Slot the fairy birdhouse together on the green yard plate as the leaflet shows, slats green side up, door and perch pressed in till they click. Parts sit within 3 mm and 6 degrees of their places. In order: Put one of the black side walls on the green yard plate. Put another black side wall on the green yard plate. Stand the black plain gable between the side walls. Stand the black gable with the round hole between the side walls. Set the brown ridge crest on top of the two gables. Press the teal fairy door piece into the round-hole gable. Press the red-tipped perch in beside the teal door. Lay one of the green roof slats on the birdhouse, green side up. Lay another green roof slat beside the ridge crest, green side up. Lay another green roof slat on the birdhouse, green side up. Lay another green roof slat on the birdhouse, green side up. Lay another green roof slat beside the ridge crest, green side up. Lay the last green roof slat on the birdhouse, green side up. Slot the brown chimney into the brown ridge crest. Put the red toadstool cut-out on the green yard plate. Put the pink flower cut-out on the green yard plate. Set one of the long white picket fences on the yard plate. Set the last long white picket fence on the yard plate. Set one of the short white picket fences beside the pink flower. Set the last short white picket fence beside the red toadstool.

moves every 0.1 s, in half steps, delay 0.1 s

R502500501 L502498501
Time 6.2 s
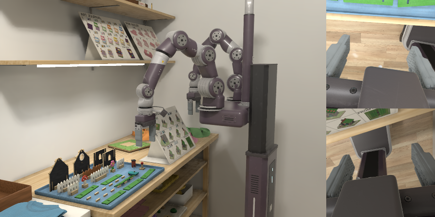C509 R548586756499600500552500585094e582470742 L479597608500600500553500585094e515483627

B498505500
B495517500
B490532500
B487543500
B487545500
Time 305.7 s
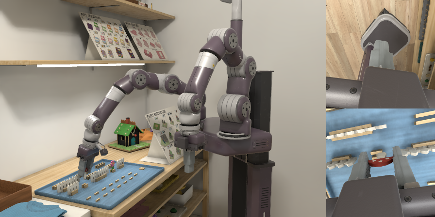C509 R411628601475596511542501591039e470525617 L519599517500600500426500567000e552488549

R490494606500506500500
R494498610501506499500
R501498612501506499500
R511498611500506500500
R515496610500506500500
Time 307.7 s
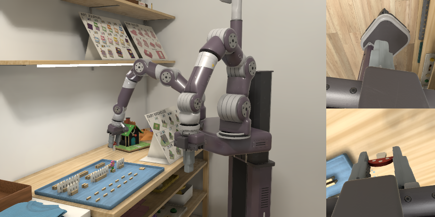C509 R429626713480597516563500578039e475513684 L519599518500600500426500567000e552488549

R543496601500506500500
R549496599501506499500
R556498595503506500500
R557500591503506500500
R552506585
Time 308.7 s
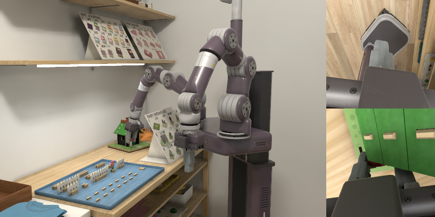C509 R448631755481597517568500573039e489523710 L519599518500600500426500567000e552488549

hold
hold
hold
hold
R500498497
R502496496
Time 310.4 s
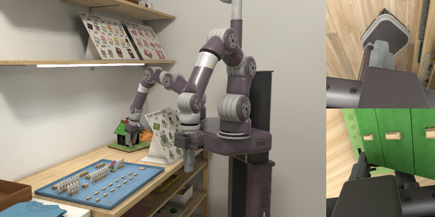C509 R448634755481596519568499573039e488524710 L519599518500600500426500567000e552488549

R501504499
R501504499
hold
hold
hold
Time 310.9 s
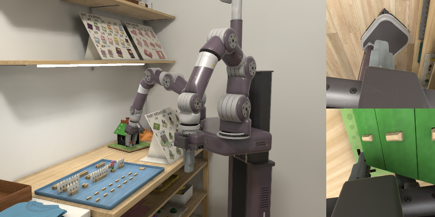C509 R448635754481596519568499573039e488525710 L519599518500600500426500567000e552488549

R501500499
R501504499
hold
R501502499500500500516
hold
hold
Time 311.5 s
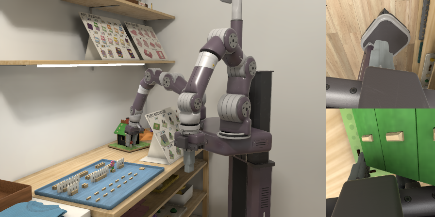C509 R448636754481596519568499573054e488526710 L519599518500600500426500567000e552488549

hold
R503492497
R507468493
R509446486
R503446473
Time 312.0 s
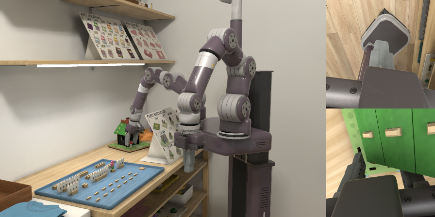C509 R449631753481596519568499573055e489521709 L519599518500600500426500567000e552488549

R488462460499498499500
R468478440499496499500
R452486422499494499500
R444490411500494500500
R446492406499492501485
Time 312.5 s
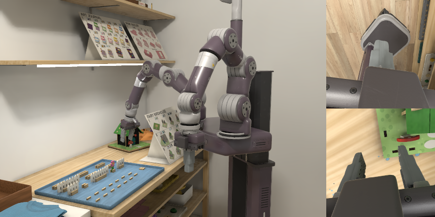C509 R441625740481597518566499575055e486515701 L519599518500600500426500567000e552488549

R450492400499490501500
R459492397500490500500
R465490395500490500500
R470490392497490500500
R476490390497490500500
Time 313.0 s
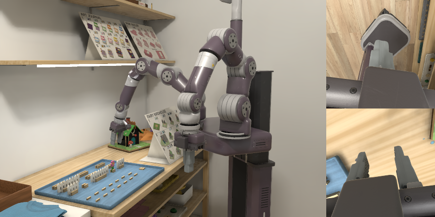C509 R429623713479596517559499580040e478511686 L519599518500600500426500567000e552488549

R480490391499490501500
R486490389499490501500e484482437 Le500502500
R487490390499490501500
R492490389500490500500
R495492389500490500500
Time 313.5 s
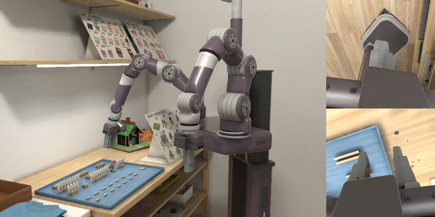C509 R424621682477596514551499586040e474506666 L519599518500600500426500567000e552489549

R500490390499490501500
R509490390497490500500
R524490395497490500500
R538490401500492500500
R554496419500494500500
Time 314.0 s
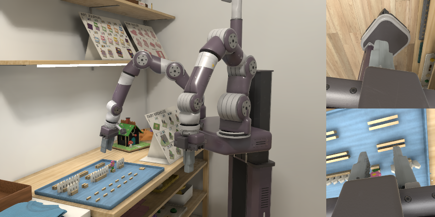C509 R427618654476596513544499590040e477503649 L519599518500600500426500567000e552488549

R563504441497494500500
R548518467497496500500
R526530487
R509524498
R503510500
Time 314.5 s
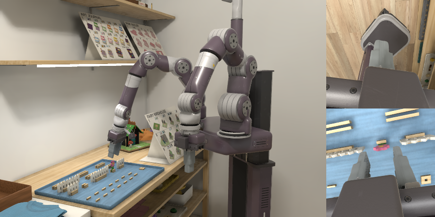C509 R437623646476596511542500591040e482505644 L519599518500600500426500567000e552489549

hold
hold
hold
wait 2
R503498503
hold
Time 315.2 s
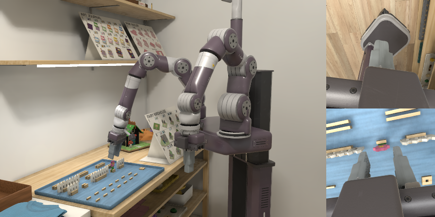C509 R437623646476596511542500591040e482505644 L519599518500600500426500567000e552489549

hold
hold
R499514501 Le505508506
R494530503
R494538505
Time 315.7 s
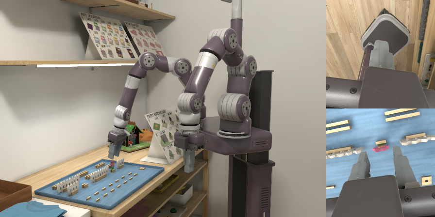C509 R436624646476596511542500591040e482506644 L519599517500600500426500567000e553489549

R493532504
R497528503
R499522501
R499514501
R499508501
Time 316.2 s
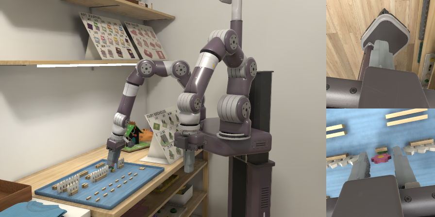C509 R435633647476596511542500591040e479515645 L519599518500600500426500567000e553489550

R501502501
hold
hold
R503498500500500500460
hold
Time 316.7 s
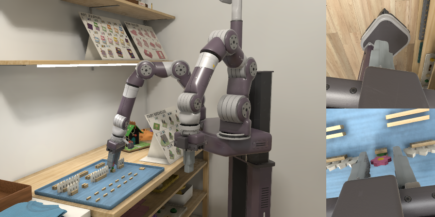C509 R435634647476596511542500591040e479516645 L519599518500600500426500567000e553489550

hold
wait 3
R500492500
R500484500
R503474500
R501466504
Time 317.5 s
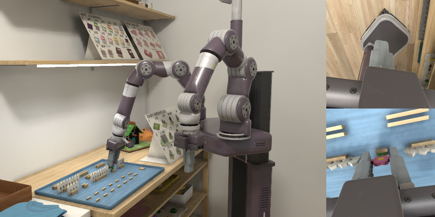C509 R434633647476596511542500591031e479514645 L519599518500600500426500567000e553489550

R492462512
R479464527500502500500
R462476550500504500500
R450482570500504500500
R458476588500504500500
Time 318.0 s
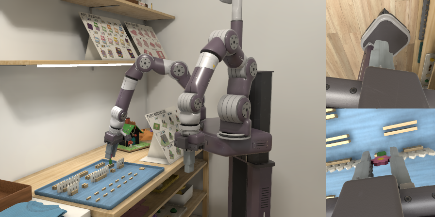C509 R429624654476596511543500590031e475507651 L519599517500600500426500567000e553489550

R476464599500506500500
R496454603501508501500
R507450601501508501500
R514448600501506499500
R517446597501508499500
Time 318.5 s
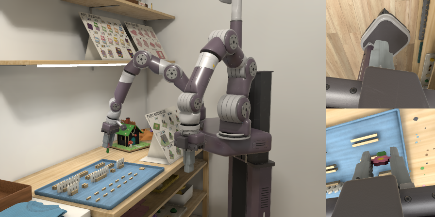C509 R425616677476596512548501588031e477502663 L519599518500600500426500567000e553489550

R520446597501508499500
R525446596500508500500
R526448598500508500500
R527452599501508499500
R531462601501508499500
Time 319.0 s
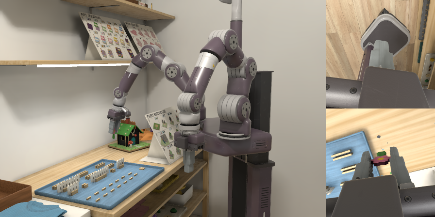C509 R430601705478597513554501584031e487495678 L519599518500600500426500567000e553489550

R536468602503510500500
R541482603503510500500
R546496602501508499500
R550514598501508499500
R552530593503508500500
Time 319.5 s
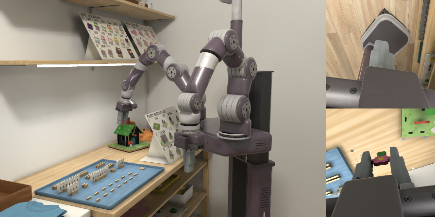C509 R440597732479597515560500580031e493496691 L519599518500600500426500567000e553489550

R554548581503508500500
R554560572503508500500
R555570567503508500500
R556574565503508500500
R555572567503506500500
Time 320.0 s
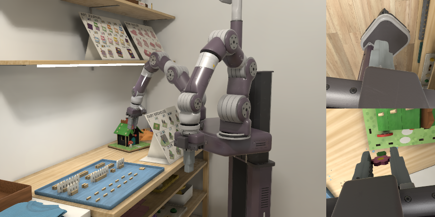C509 R454612752480596517565500576031e496508705 L519599518500600500426500567000e553489550

R555568567500506500500
R550558568
R543546566503502500500
R534532556
R525520542
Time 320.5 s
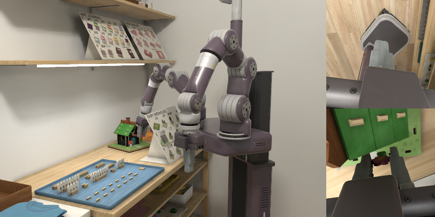C509 R466627770481596518568500574031e502522718 L519599518500600500426500567000e553489550

R514508525
R505502509
hold
hold
hold
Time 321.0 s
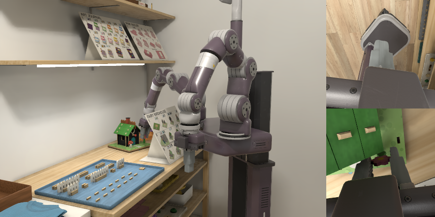C509 R468629774481596519568499574031e503525719 L519599518500600500426500567000e553489550

hold
R500498497
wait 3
R494498500
R490498501
R493502501
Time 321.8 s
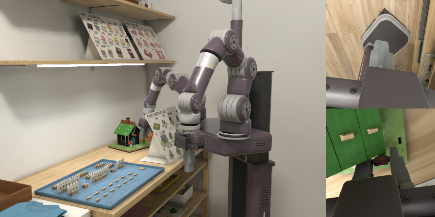C509 R468629774481596518568500574031e502525719 L519599518500600500426500567000e553489550

R499506501
R501508499
R503506497
R501504499
R501504499
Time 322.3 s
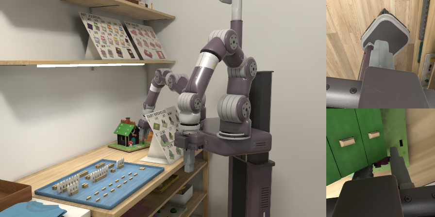C509 R467631775481596519568499574031e502527720 L519599518500600500426500567000e553489550

R500504497
R500504497
hold
hold
hold
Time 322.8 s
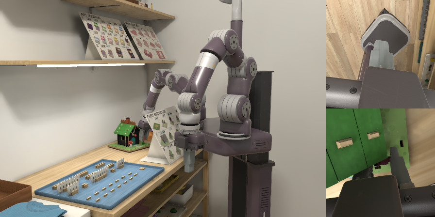C509 R467632775481596519568499574031e501528720 L519599518500600500426500567000e553489550

R501502499
R501504499
R501504499
R500502497500500500516
hold
hold
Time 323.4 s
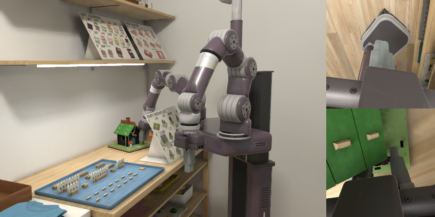C509 R467633775481596518568499574042e501529720 L519599518500600500426500567000e553489550

R500498500
R501494499
R507470493
R511444488
R504434478
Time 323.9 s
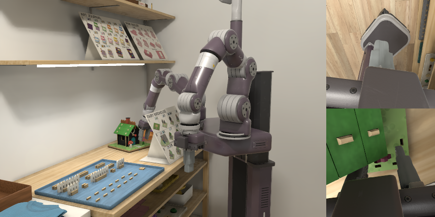C509 R468630774481596519568499574047e502527720 L519599518500600500426500567000e553489550

R492438467
R473436452
R458430438
R450426429
R449424425500500500475
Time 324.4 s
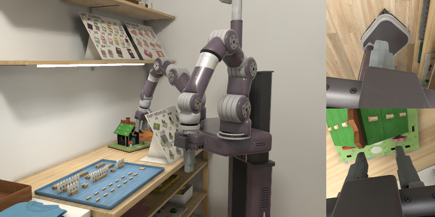C509 R462613763481596519568499574047e501511711 L519599518500600500426500567000e553489550

R449426422
R448430421
R448438415
R450448408
R450458400499496499500
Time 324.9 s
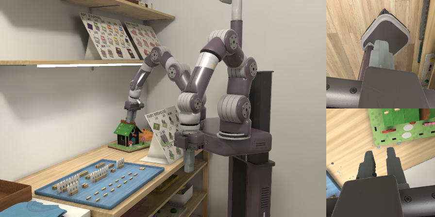C509 R448596743480596520568499573022e497497695 L519599518500600500426500567000e553489550

R453466397497490497500
R458474393496480496500
R462482395497468494500
R466490399496462493500
R468496408496460493500
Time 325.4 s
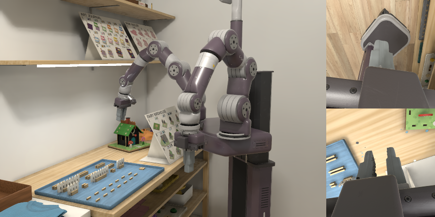C509 R436589714482597515551497586022e493490678 L519599518500600500426500567000e553489550

R472498415496460493500
R476502419497460494500
R477504421496460496500
R480504424496458496500
R481506428496458496500
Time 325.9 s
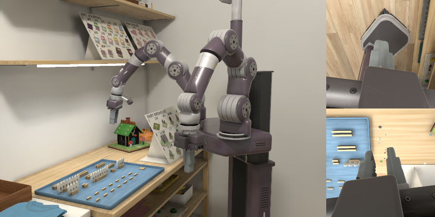C509 R429590695483598507522496598022e490490672 L519599518500600500426500567000e553489550

R483508430496460498500
R483508430496460498500
R484508428496460498500
R485510430496460498500
R487510431496460501500
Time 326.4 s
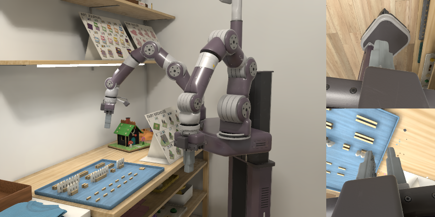C509 R424592677485599499485498599022e486491665 L519599518500600500426500567000e553489550

R487512434496460501500
R488512433496460501500
R489516431496460501500
R491516430496460504500
R492520429496460504500
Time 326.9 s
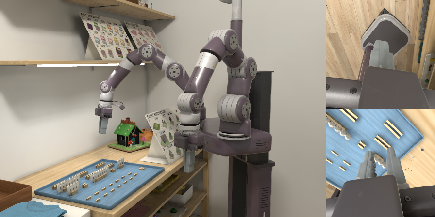C509 R420597657486599491448501585022e481495658 L519599518500600500426500567000e553489550

R495526429496460504500
R501532429496460504500
R507540430494460505500
R516550434494462505500
R526562439494462505500
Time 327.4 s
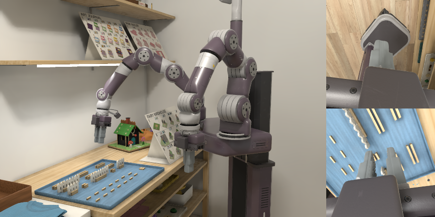C509 R421607639488598482421501562022e477501651 L519599518500600500426500567000e553489550

R528568445495464507500
R528568451495470507500e474534477 Le501500501
R519564464497480505500e474536483
R510552481497490503500e478536487
R503528492e488522495
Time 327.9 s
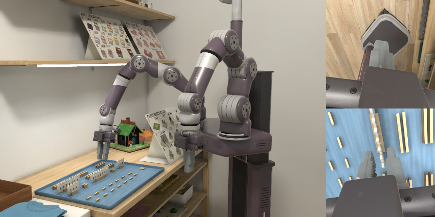C509 R426623628489597477409499542022e472508646 L519599517500600500426500567000e553490550

R503508497
hold
hold
hold
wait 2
R503500503
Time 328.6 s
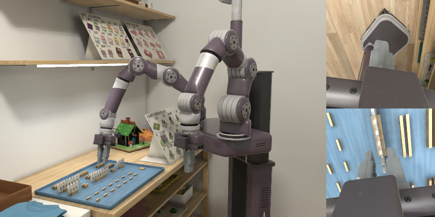C509 R426625627489597477409500542022e470511645 L519599518500600500426500567000e553490550

hold
R501498501
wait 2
R501516499
R502532496
R500538494
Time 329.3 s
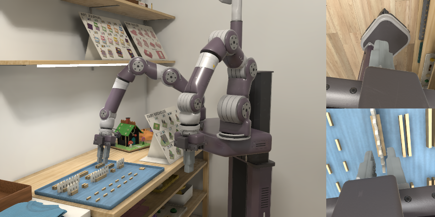C509 R426628627489597477409500542022e469514645 L519599518500600500426500567000e553490550

R497534494500500503500
R499530496
R500522497
R501512499
R500506500
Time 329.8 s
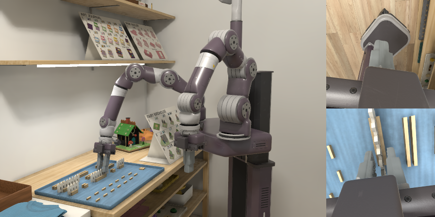C509 R425636626488596477409499542022e466520644 L519599518500600500426500567000e553490550

hold
hold
R503498500500500500479
hold
hold
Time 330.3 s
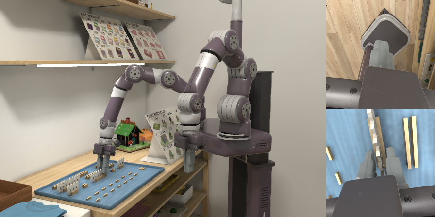C509 R426637626488596477409499542005e466520644 L519599518500600500426500567000e553490550

hold
hold
hold
R501492501
R501484501
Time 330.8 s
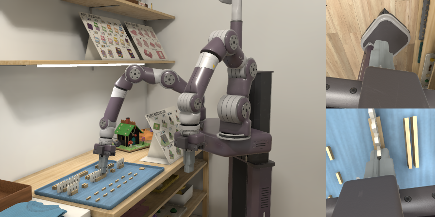C509 R426636626488596477409499542004e466520644 L519599518500600500426500567000e553490550

R501474501
R501464501
R503452503500502500500
R508442512501504499500
R516436539502512496500
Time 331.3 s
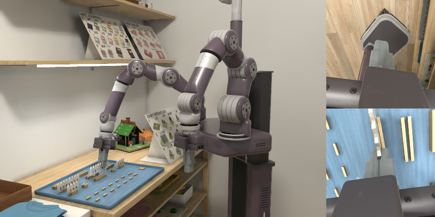C509 R426626627487597477410499543004e470511645 L519599517500600500426500567000e553490550

R526436565502522496500
R534438583503532495500
R536444588503536492500
R535450590503538492500
R534456585505538493500
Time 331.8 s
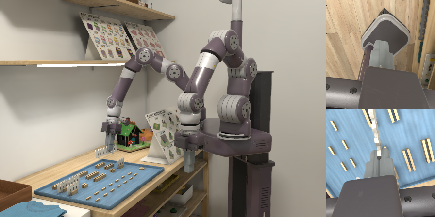C509 R433611647486597482425502566004e480497656 L519599518500600500426500567000e553490550

R531460580506540495500
R530464578506540495500
R528468577505540493500
R528472577503540495500
R526474576504540496500
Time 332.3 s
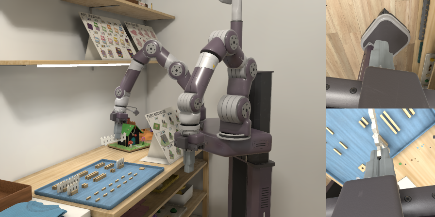C509 R439603665485598489449502586004e488490662 L519599518500600500426500567000e553490550

R524476575506538497500
R524478575504538499500
R524478575504540499500
R524480575504540499500
R524480575503540500500
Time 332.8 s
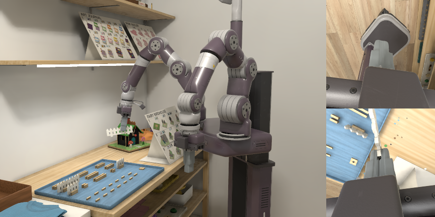C509 R446596687484599498485500599004e496486670 L519599518500600500426500567000e553490550

R524480578504540502500
R523482576504540502500
R524484578504540502500
R524484581503540503500
R524482583503540503500
